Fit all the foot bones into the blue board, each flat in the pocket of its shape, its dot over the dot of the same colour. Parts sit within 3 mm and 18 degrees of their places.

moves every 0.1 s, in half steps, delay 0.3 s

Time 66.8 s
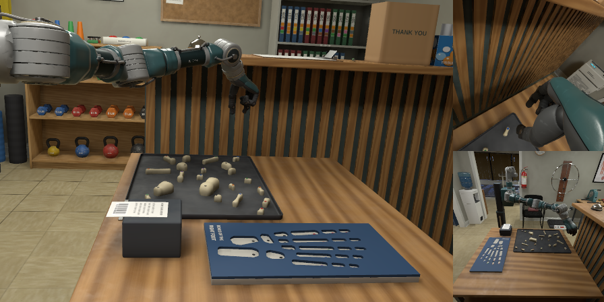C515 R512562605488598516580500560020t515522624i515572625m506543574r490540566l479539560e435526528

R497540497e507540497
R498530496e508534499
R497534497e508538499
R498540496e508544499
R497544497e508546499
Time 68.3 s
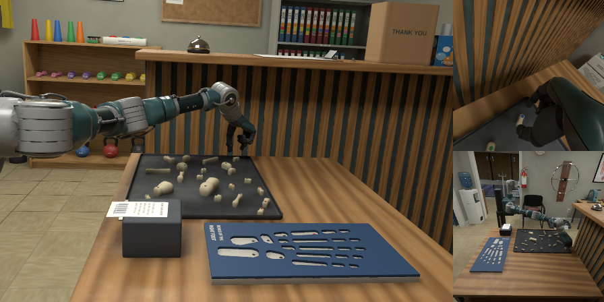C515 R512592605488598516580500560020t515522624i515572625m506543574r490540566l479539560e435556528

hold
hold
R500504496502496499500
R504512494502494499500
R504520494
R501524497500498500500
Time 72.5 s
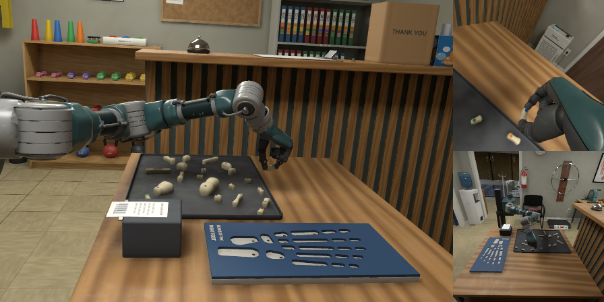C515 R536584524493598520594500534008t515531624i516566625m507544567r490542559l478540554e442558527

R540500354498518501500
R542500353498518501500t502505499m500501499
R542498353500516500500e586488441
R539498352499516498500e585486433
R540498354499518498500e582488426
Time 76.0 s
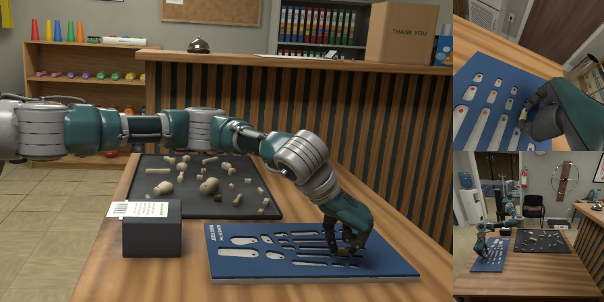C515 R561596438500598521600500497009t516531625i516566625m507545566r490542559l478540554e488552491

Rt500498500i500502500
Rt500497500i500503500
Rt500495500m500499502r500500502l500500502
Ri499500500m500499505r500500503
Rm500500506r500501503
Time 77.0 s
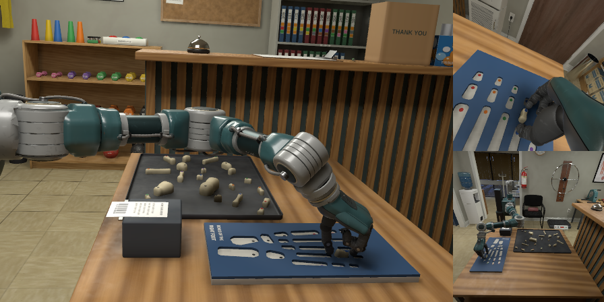C515 R561596438500598521600500497017t515524625i515570626m507544571r490542563l478540557e488552491

R467446537497476499500t501507499i500494499m500500499r500499500l501499500
R446454563496460500500t501502500i500498500m500500501r500499501l501499501
R426476588493446499500t500506499i500495499m500500499r500500499l501500499
R411494605491436499500t500498500i500501500m499500502r500500501l500500501
R403500613490430497500e440480570
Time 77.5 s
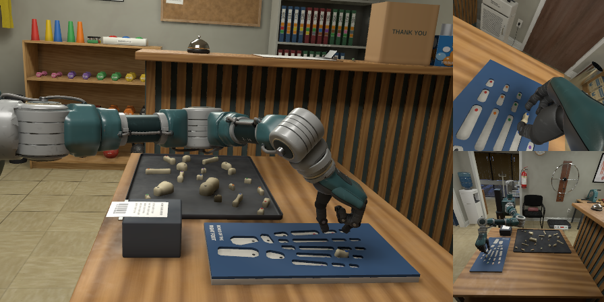C515 R554585445498598519599500513011t515529624i515566625m507544573r490541565l479539559e485552495

R400502616492428497500m500500501
R400500616494426496500
R400502614493428494500
R401500613495428493500
R401500612495428493500
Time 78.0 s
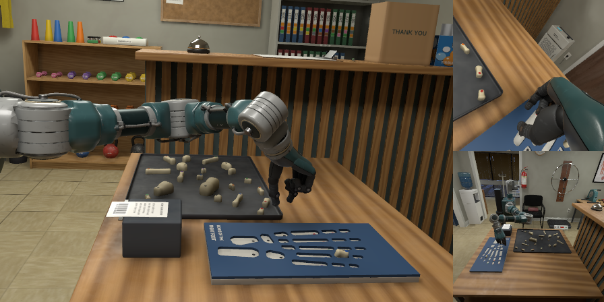C515 R530584473494600507574500567013t515527624i516567625m506543574r490540566l478539560e469552513

R404500608498430494500e382336550
R414506595498438494500e388242506
R425514580500446494500e413312492
R444524559500458494500e446426496
R472534531498480496500e479502506
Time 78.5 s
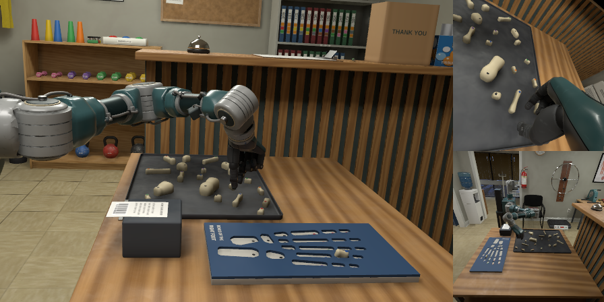C515 R507586500497600501525500597013t515527624i516567625m506543574r490540566l478539560e443530525

R491534510500494500500e500518506
R496526500
R498516496
hold
hold
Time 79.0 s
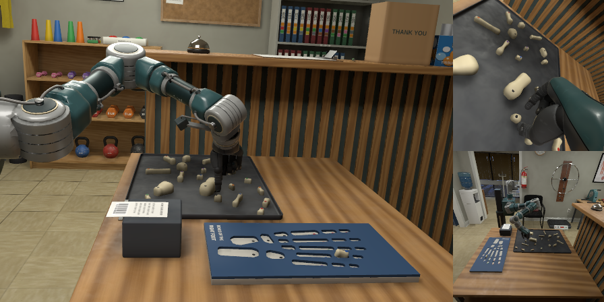C515 R499593509500600500505500600013t515527624i516567625m506543574r490540566l478539560e436523525

hold
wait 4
R499506498498492501500
R499514498498488501500
R499518498500490500500
R499518498500496500500t500503500i500499500
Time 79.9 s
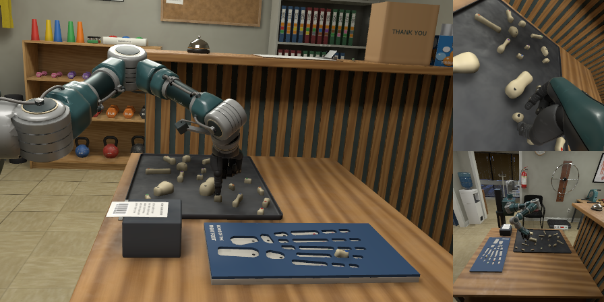C515 R499595509500600499502501600013t515527624i516567625m506543574r490540566l478539560e437524525

R497516499t500505500i500496500
R497512499
Rt500504500i500496500
Rt500504500i500496500
Ri500496500
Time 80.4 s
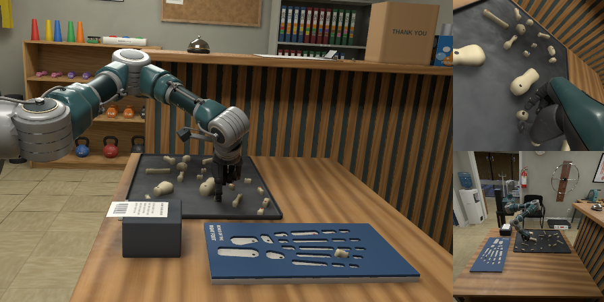C515 R499599509500600499499501600008t515531624i516564625m506543574r490540566l478539560e439526525

Rt499504500i500496500
Rt500501499i500498499
Rt500505498i501495498m500500498r500500498l501500498
R499498498m500500497r500500497
R499490498t501506499m500500497l501500497
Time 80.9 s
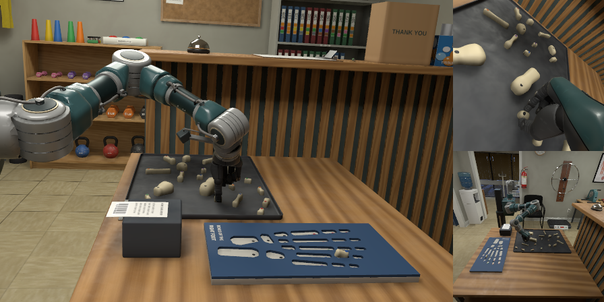C515 R499599509500600499499501600003t515534625i515561626m506543574r490540566l478539560e439526525

R499480498m500500497r500500497
R498468496500502500500m500500497r500500497l500500498
R500458494500506500500m500500497l500500498
R505448485501520497500
R514446475501536497500m500500497r500501498l500501498
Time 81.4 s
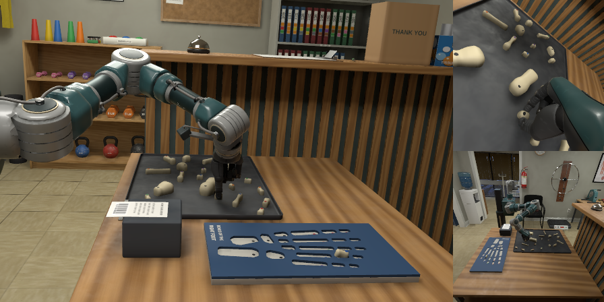C515 R499595508500600499500501600002t515535624i516560625m507544569r490540561l479539556e438525525

R521454461500554496500
R526468453498568496500
R528484448498576496500e484502504
R531494444498580494500
R533498443496582495500
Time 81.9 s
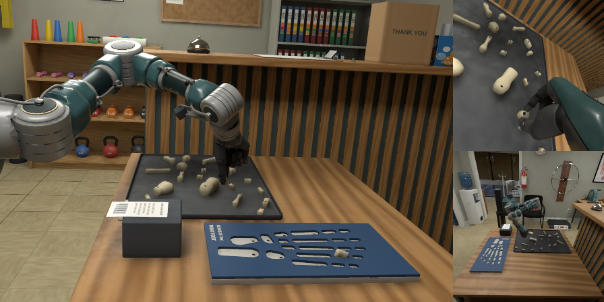C515 R504584501502600499537500593002t515535624i516560625m507544566r490541559l478540554e434521524

R532500446496582495500
R532500446496582495500
R533500443494582496500
R533500443493582499500
R534500445493582499500
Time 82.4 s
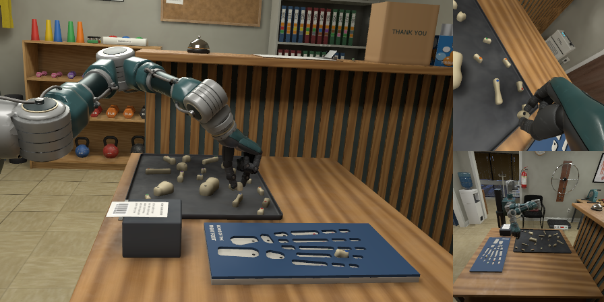C515 R513584487502600495589500545002t515535624i516560625m507544566r490541559l478540553e429526527

R533498443493582499500
R535498443494582500500
R536500444494582502500
R536500444494582502500
R535500443494582502500
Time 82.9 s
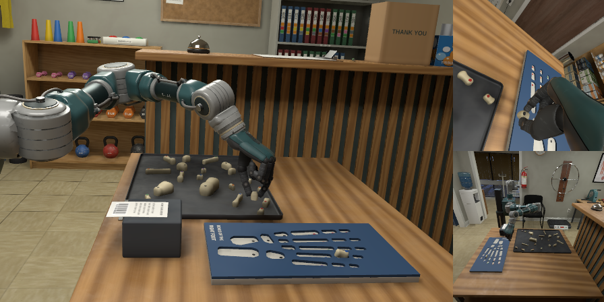C515 R521584473496599490596501473002t515535624i516560625m507544566r490541559l478540553e432536529

R534498441496582502500
R532498442497580503500
R530502447497576503500
R525514455499564503500
R519526466501548502500
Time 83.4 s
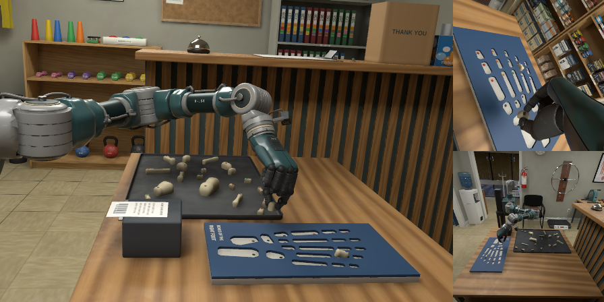C515 R531584459486599492553501415002t515535624i516560625m507544566r490541559l478540553e452549523

R509534479501528502500
R504534490500512500500
R500528496
R499522498
R497512499
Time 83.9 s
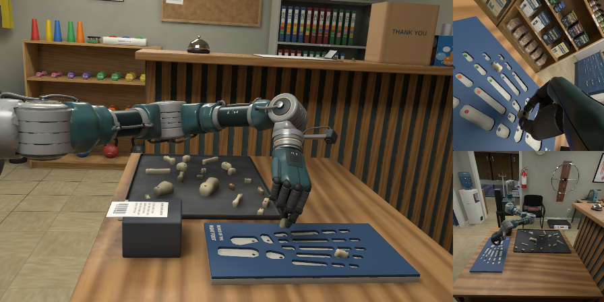C515 R535590452482598497519500402002t515535624i516560625m507544566r490541559l478540553e465554515

R497504499500500500500
hold
hold
R498504496500502500500
R497510497500504500500
R497514497
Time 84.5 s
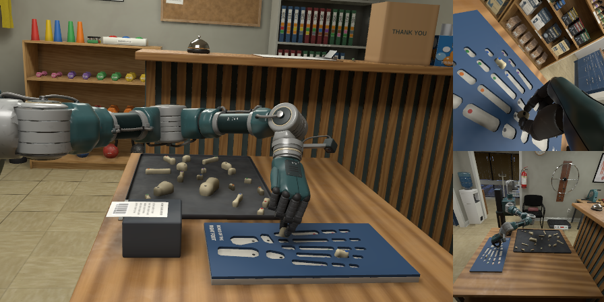C515 R535594452482598497518500402002t515535624i516560625m507544566r490541559l478540553e464556515

R497512499
R502506499
R502502499501500497500t501504499i500497499e502494499
R497502497503500481500t500501500i500499500
R490504496506500467500t500499500i500501500
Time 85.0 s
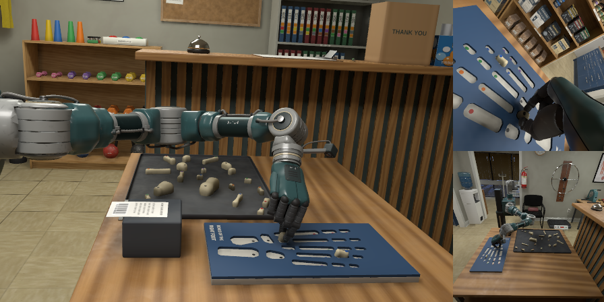C515 R535596452482598497517500401002t515535624i516560625m507544566r490541559l478540553e464557515

R490502497505500474500t500499500i500501500
R495500498502500488500t500498500i500502500
Rt500498500i500502500
Rt500497500i500502500
R497498499t500497500i499500500m500500502r500500502l500500501
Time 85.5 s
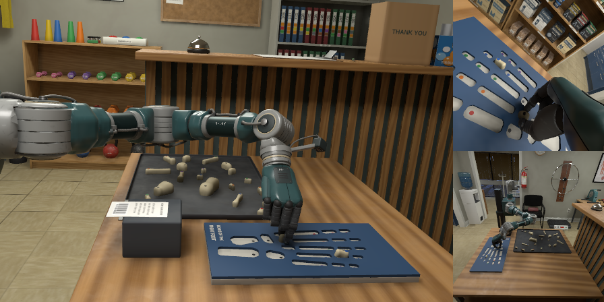C515 R535597451498600500517500401005t515533625i516562625m507544566r490541559l478540553e459557519

R497490499
R497480499m500500502l500500502
R498468501500498500500i500501500m500500504r500499503
R497458510500494500500t500498500i500503500m499500505l500500502
R494448533501480497500t500492500i500508500m499500505r500499503
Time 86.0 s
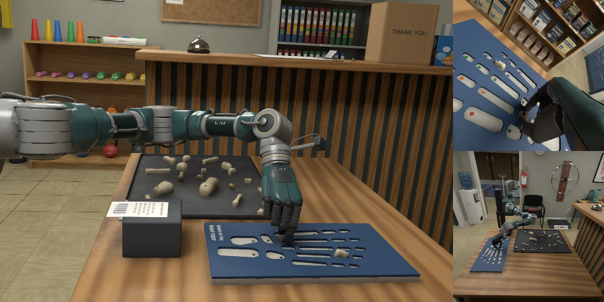C515 R535595452498600500517500401009t515530624i515563625m507544568r490541561l478540555e459557519

R490448560501464497500t500491500i500508500m500500502r500500502l500500502
R483466591502448495500i500506500m500500502r500500502e423472540
R477486615502434495500e403476544
R472496628504428494500r500500501l501500501
R469498631504426494500
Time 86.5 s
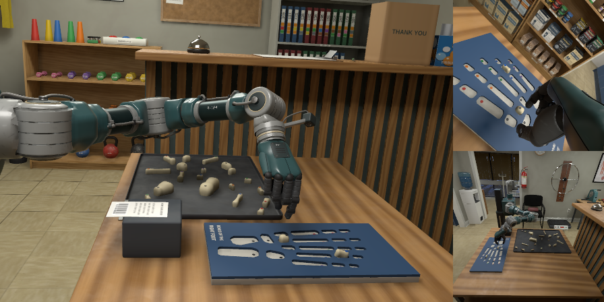C515 R533585464500600501540500408021t515522624i515572625m506543573r490540565l478540558e449551524

R466502630507428495500
R462500630507430497500l500499501
R459498627507432497500
R456500626506434498500e430474503
R451500624506438498500e441472498
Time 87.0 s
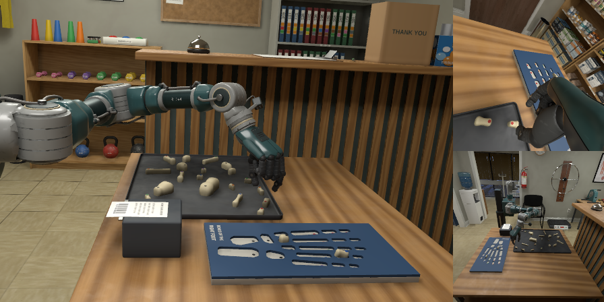C515 R525584498503600506587501451023t515521624i515573625m506543574r490540566l479540559e423545531

R448500622506440500500
R446500621506442500500
R444498622509444501500e462522498
R439498620507446501500e472568500
R433500618505448502500
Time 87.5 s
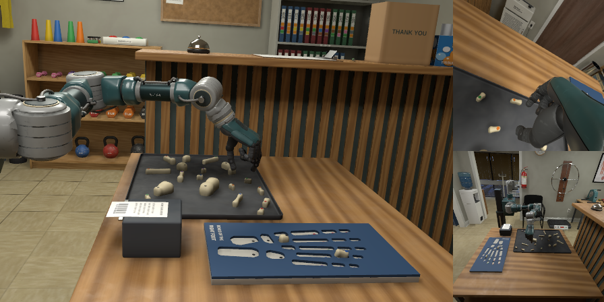C515 R512584532499599512600500506023t515521624i515573625m506543574r490540566l478539559e407540530

R431500617505452502500e493602494
R427498614508454503500e503616490
R422504611503456503500e514610486
R420498610506458504500e520580485
R418500607504462505500e526570485
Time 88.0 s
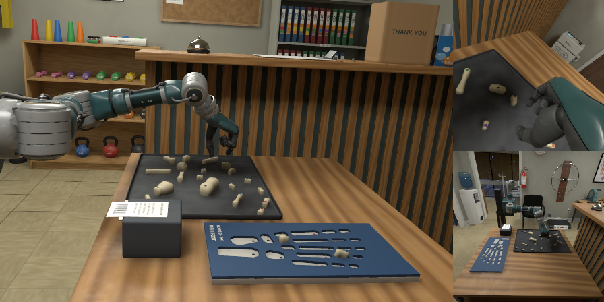C515 R495584563492599514587500549023t515521624i515573625m506543574r490540566l478539559e401561529

R421504599504466505500e525552488
R431514580503472503500e518538491
R446524559503480503500e506524493
R470530534503490501500e501520493
R486532514503496501500e507526491
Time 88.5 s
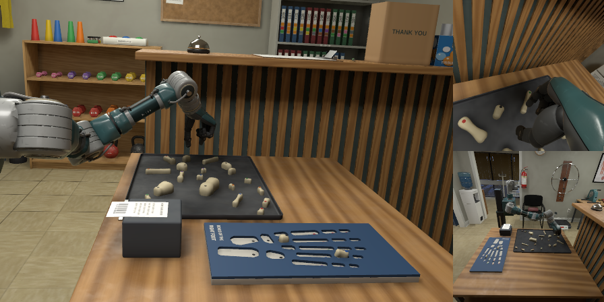C515 R474585590485598512566501575023t515521624i515573625m506543574r490540566l478539559e405576526

R494528502e513530488
R499522498e513526490
R501510497e509514494
Re506506500
R498498496
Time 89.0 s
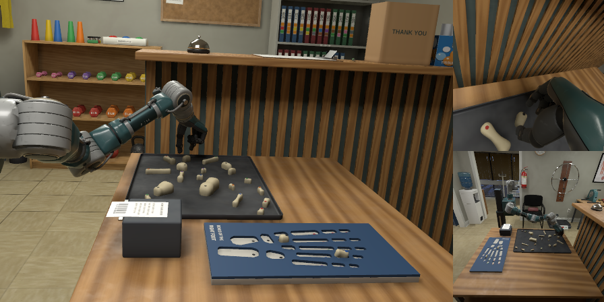C515 R470593595483598513562500578023t515521624i515573625m506543574r490540566l478539559e406583523

hold
hold
R501506497
R505514496498500501500
R503520497
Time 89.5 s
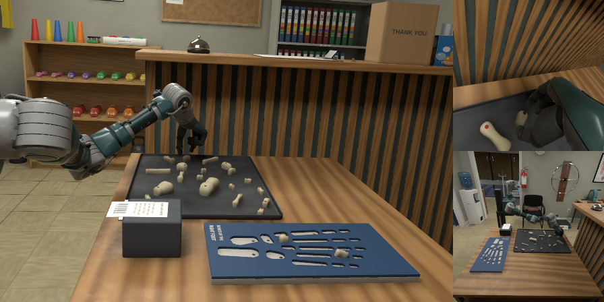C515 R470593595484598513562500578023t515521624i515573625m506543574r490540566l478539559e407584523

R501520497t500503500i499498500
R497516499t500505500i499495500
R497510499t500505500i500495500
Rt500505500i500495500
Rt500504500i500495500
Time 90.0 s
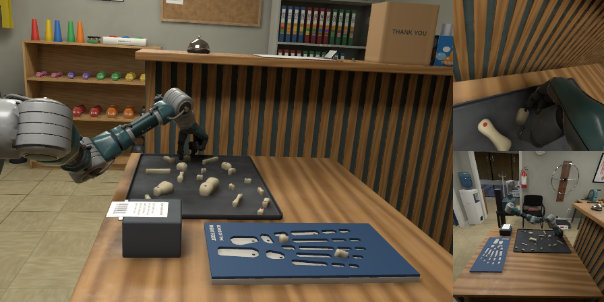C515 R471598594483598512562501578019t515523624i515571625m506543574r490540566l478539559e407586522

Rt500504500i500495500
Rt500501499i500498499
Rt500505498i501494498m500500498r500500498l501500499
Rm500500497r500500497l501500497
Rt501506499m500500497
R498490496m500500497r500500497l500500498
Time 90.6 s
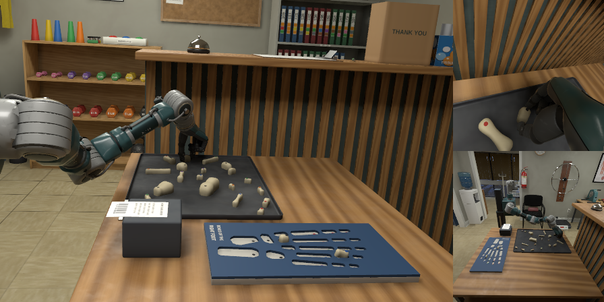C515 R471599594483598512562501578013t515527624i515567625m506543574r490540566l478539559e407586522

R498478496m500500497r500500497l500500498
R499458498m500500497
R499444498
R499436498m500501498r500501499l500501499
R497438497
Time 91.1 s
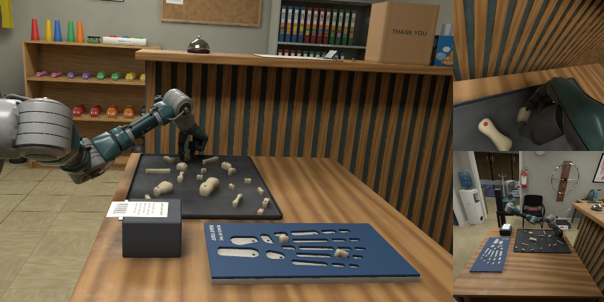C515 R471596594483598512562501578012t515527624i515566625m506544569r490540561l479539555e407584523

R497460499
R499484498t500505499m500500499r500501499l500500499
hold
hold
Re496494502
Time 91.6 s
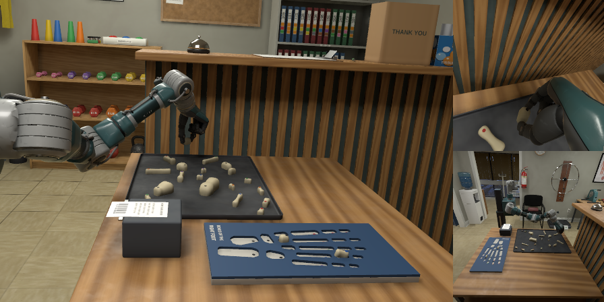C515 R471584594483598512562501578013t515527624i515566625m506545567r490541560l478540554e409578526

Re479474506
Re466454512
Re460442512
Re463436511
R499496498e466432507
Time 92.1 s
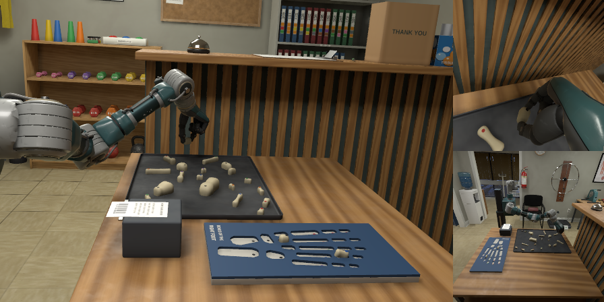C515 R471584594483598512562501578013t515527624i515566625m506544566r490541559l478540553e405573527

Re472434505
Re478428505
Re486446502
hold
hold
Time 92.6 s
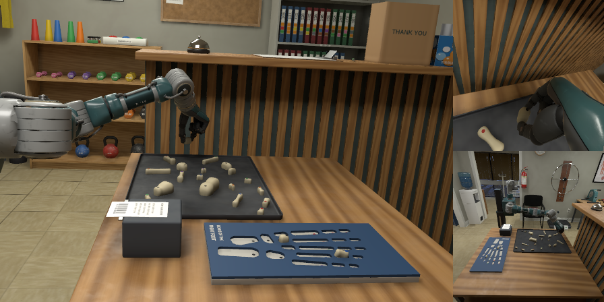C515 R471584594483598512562501578013t515527624i515566625m506544566r490541559l478540553e396555529

hold
hold
R500498494
R503498486e506520500
R514498464500504500500e508536499
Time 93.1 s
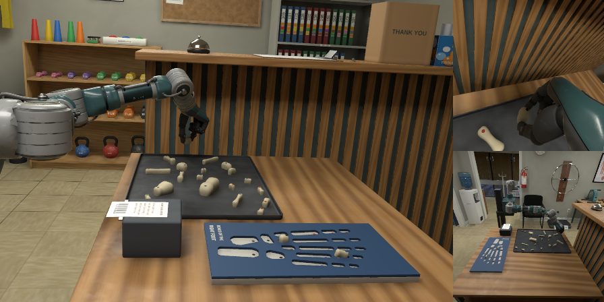C515 R471584594483598512562501578013t515527624i515566625m506544566r490541559l478540553e395552529

R525500440500508500500e514552498
R539498411499512503500e526570496
R550498389497514503500e546588492
R556498376497516503500e547564494
R557498369497516503500e540530499
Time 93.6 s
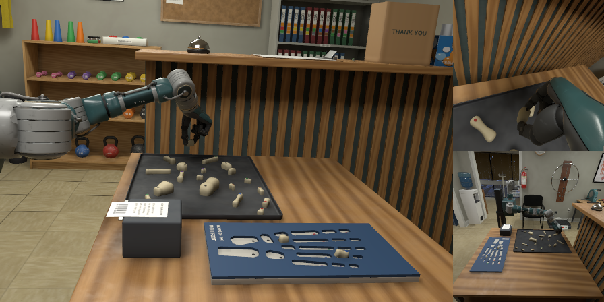C515 R476584583484598513566501575013t515527624i515566625m506544566r490541559l478540553e398562528

R558496366499518503500
R560498366497518503500
R561500368497518503500
R561500368497518503500
R558498366497518503500e582492499
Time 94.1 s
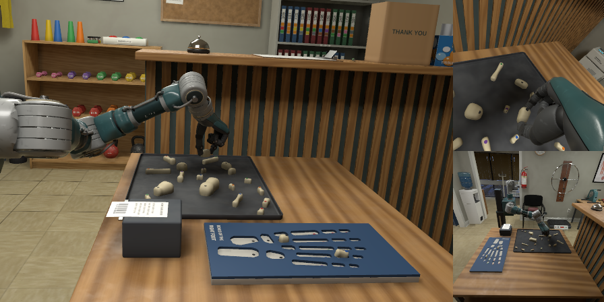C515 R492583550484598514577504564013t515527624i515566625m506544566r490541559l478540553e410572528

R558496366497516503500e579458504
R559496368496516502500e573414509
R559496368496518502500e575390504
R558498366497518503500e591406489
R558500366497518503500e610448468
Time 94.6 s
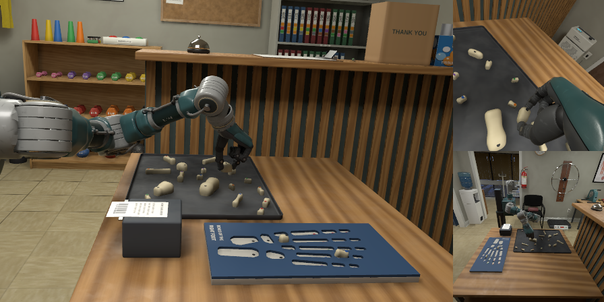C515 R508583516483597515586507551013t515527624i515566625m506544566r490541559l478540553e429563529

R561500368497518503500e613470459
R560498370496518502500
R556496372498516501500
R552500378499516503500
R543508398499514503500
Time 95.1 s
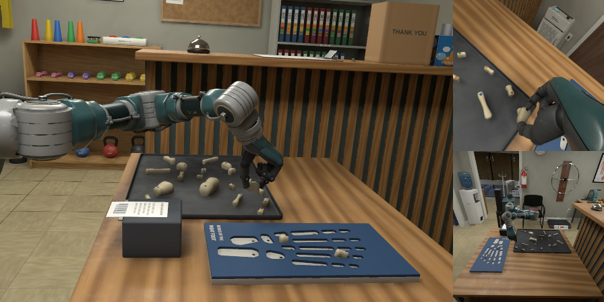C515 R525584479482597516593511535013t515527624i515566625m506544566r490541559l478540553e456548521

R532520424498510501500
R519528456499506498500
R509530479
R500528494500502500500
R497522499
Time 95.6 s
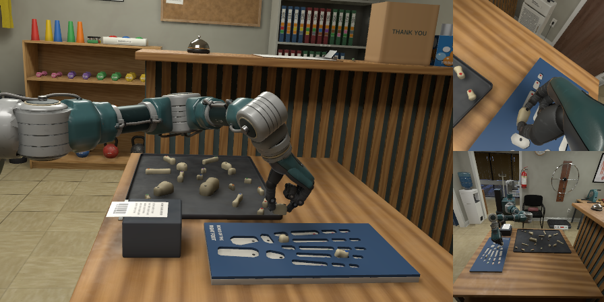C515 R534587459482597517596513527013t515527624i515566625m506544566r490541559l478540553e475547507

hold
hold
R499500498
hold
hold
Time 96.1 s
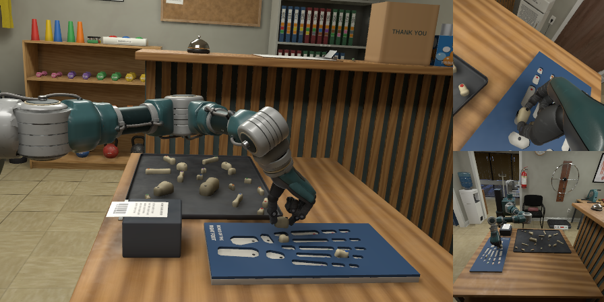C515 R534592458482597517596513526013t515527624i515566625m506544566r490541559l478540553e475548507

R497508499500502500500
R497518497500504500500
R497520497
R497514499
R500506500
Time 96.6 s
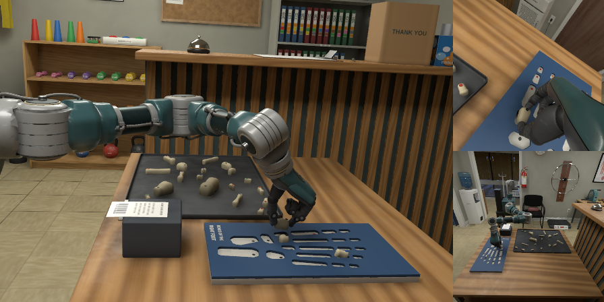C515 R534594458483597517596513525013t515527624i515566625m506544566r490541559l478540553e475548507

R502500499499500498500t500504499i500496499
R499502498502500488500t500501500i500499500
R495506498505500481500t500499500i500501500
R492504497505500485500t500499500i500501500
Rt500498500i500502500
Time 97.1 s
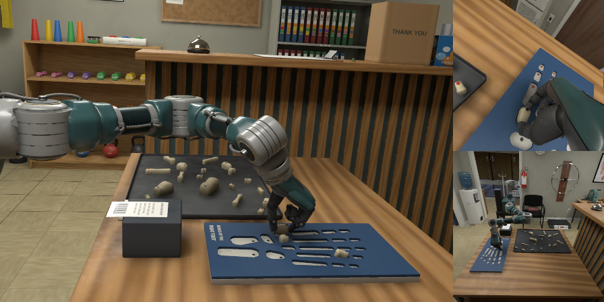C515 R535596458486597518597510524013t515527624i515566625m506544566r490541559l478540553e474549508

Rt500497500i500502500
Ri500502500
Rt500498500i500502500m500500502r500500502l500499502
Rm500499505r500499505l501498503
R499494498t500499500i500501500m500500506l501498503
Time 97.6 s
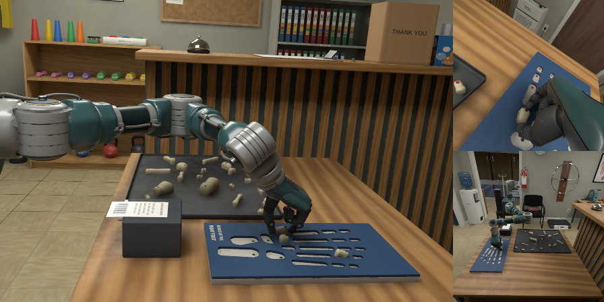C515 R534597458492598520597503524018t515524624i515569625m506544566r490541559l478540553e473548509

R500486500i500501500m500500505r500499504l501499502
R497474503m500500502l500500502
R496464506499502498500m500500502
R489454522497512497500t500505500i500495500r499500501l500501502
R483446548492526497500e434498555
R474454584486542497500i500495500r500500501
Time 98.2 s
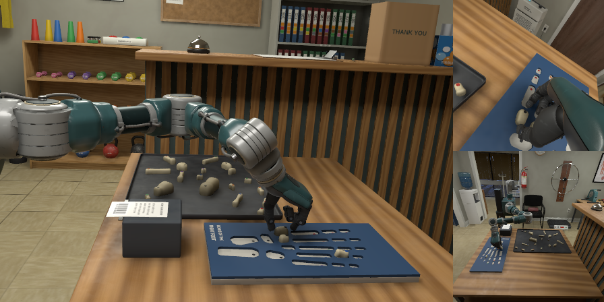C515 R534593459492598520597503524020t515523624i515571625m506544573r491540565l479538558e473548509

R466478613480558497500t500503499i500497499r500501500
R465504620478562498500t500500501i500499500e330550571
R470526603480554499500t500501500i500498500e363554540
R481538570487538499500t500504499i500495499m500500497r500500497l500500498e412550516
R490542534492520501500t500501500i500499500m500500501r500499500l500500501
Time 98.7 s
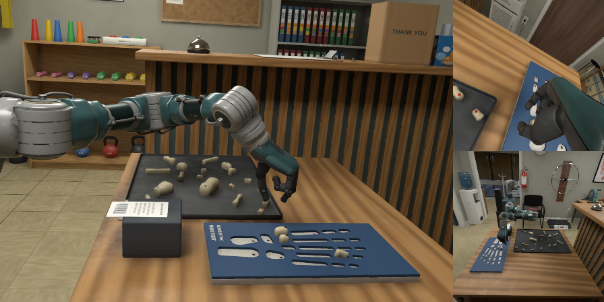C515 R529584478499600509599502490011t515528624i515566625m506544574r490540566l479539559e441554527

R496536512496508502500m500500501l500500501
R499526503r500500502
R498518501t500499500
hold
hold
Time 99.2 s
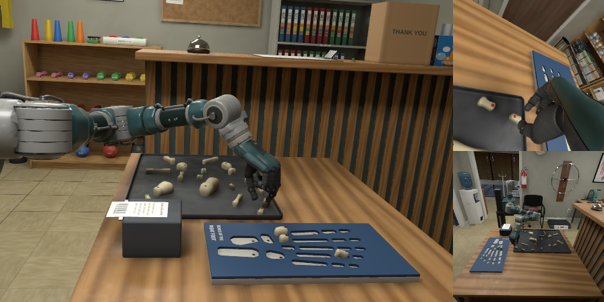C515 R526593490500600500594500466010t515529624i515564625m507544574r490540566l478539560e428562529

hold
R498504496503496501500
R498512494503492501500
R498518494501492502500
R499518498t500503500i500498500
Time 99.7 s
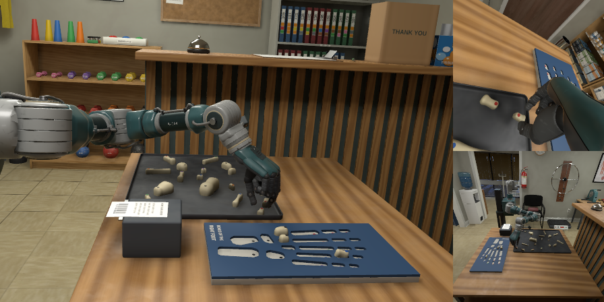C515 R525595491500600500594500467011t515528624i515565625m507544574r490540566l478539560e428563529

R499516498t500505500i500496500
R497510499i500496500
R497504499t500504500i500495500
Rt500504500i500495500
Rt500504500i500497500
